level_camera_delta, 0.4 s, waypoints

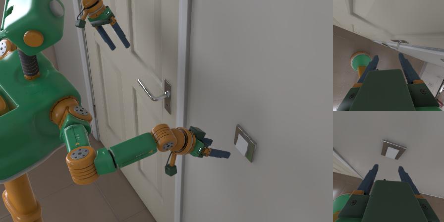R 140 1202 947, 64 67 38, 63 -17 -76, 60. L -159 1254 1434, 48 86 -20, 75 -51 -42, 60. Camera 2432, 0 74 67, 100 0 0

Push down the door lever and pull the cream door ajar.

R500500500500500500500 L515605512476467463500
